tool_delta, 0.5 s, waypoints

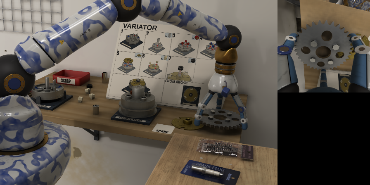R 261 443 1084, -1 100 0, -79 0 62, 141, tips 0 -81 146, 68 38 147, -68 38 147. Base. Camera 473, 1 32 95, 100 -3 0

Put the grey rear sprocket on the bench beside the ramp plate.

R501500514500500500486t500519505i474485504m526484504 B500500500
